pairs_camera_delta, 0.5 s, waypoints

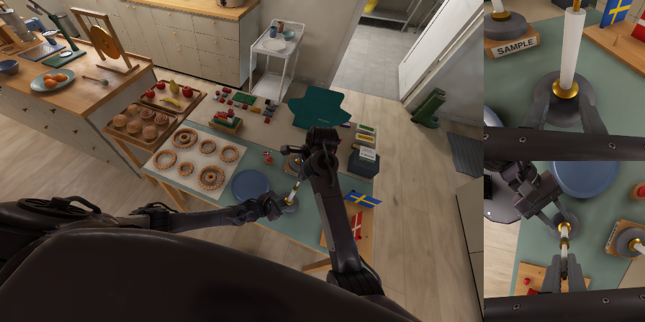R 217 59 673, 0 57 82, 7 -82 57, 8. L 190 192 843, 76 -1 65, 44 74 -51, 40. Base. Camera 844, 0 -57 -82

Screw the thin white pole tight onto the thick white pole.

R: position x=+1 y=+7 z=+10 rotation rx=-0.1 ry=+0.0 rz=+0.1 grip=-8 | L: position x=-5 y=+10 z=+11 rotation rx=-0.9 ry=-1.7 rz=+1.2 | base forward=+0 left=+0 turn_left=+0.0
